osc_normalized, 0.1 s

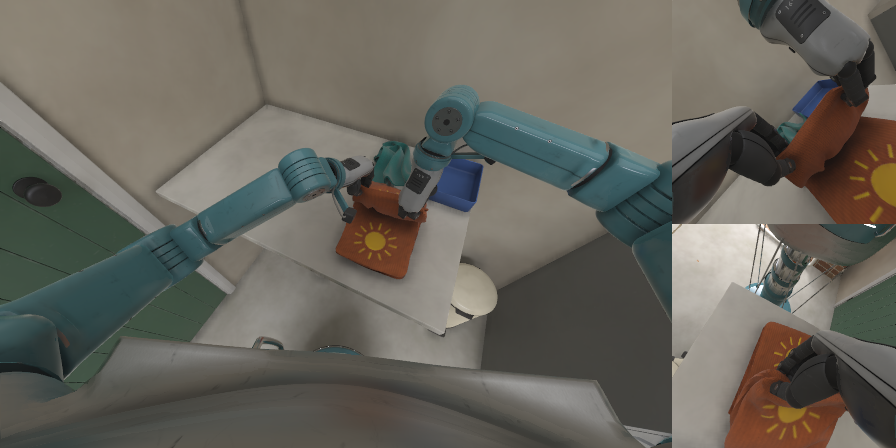R 462 -160 989, 37 -33 -87, -65 57 -49, 2, tips 17 41 123, 22 57 125, 5 57 125. L 503 -27 990, 25 -18 -95, -78 55 -30, 2, tips 13 -41 122, 19 -58 125, 5 -59 126. Base. Head 5 56. Camera 122 6 1402, 56 4 -83, 8 -100 0

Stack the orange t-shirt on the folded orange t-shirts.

[-0.044, 0.013, -0.039, 0.000, 0.000, 0.000, 1.00, 0.000, 0.000, 0.000, 0.000, 0.000, 0.000, 0.000, 0.000, 0.000, -0.041, 0.015, -0.035, 0.000, 0.000, 0.000, 1.00, 0.000, 0.000, 0.000, 0.000, 0.000, 0.000, 0.000, 0.000, 0.000, 0.000, 0.000, 0.000, 0.000, 0.000]
